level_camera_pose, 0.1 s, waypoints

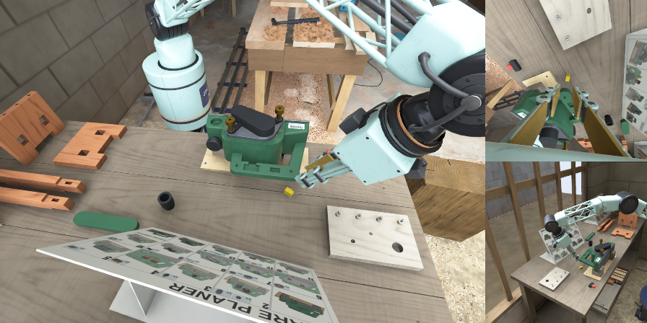R 144 450 327, -34 88 32, -67 1 -74, 32. Camera 582, -3 77 64, 100 4 0
R536612332466588532433501426032

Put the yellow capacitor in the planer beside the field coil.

R536620331463587533433500426032
